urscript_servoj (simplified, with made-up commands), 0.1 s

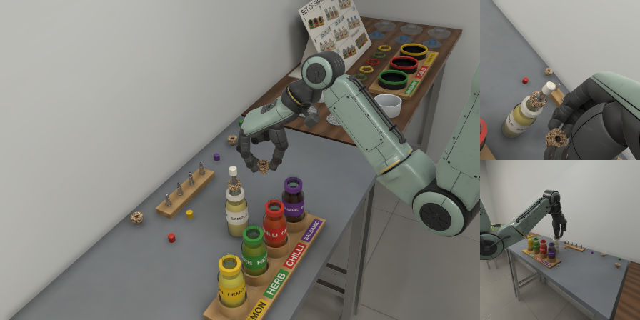R joints 3 2 127 19 -95 -25, 521 59 179, 2 0 -100, 87 49 2, 21, tips 19 33 148, 31 73 150, 8 74 150, -13 52 68. Torso joints 763. Base. Camera -27 702 810, 56 -58 -59, -75 -66 -6
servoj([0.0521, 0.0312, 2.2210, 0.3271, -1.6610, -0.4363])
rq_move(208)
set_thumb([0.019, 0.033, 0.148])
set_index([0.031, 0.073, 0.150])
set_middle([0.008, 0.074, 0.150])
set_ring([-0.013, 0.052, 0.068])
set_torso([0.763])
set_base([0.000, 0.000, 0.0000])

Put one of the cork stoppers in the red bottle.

servoj([0.0100, 0.0069, 2.3450, 0.3554, -1.7811, -0.4207])
rq_move(241)
set_thumb([0.020, 0.051, 0.144])
set_index([0.030, 0.064, 0.147])
set_middle([0.008, 0.067, 0.147])
set_ring([-0.013, 0.051, 0.068])
set_base([0.000, 0.000, 0.0004])
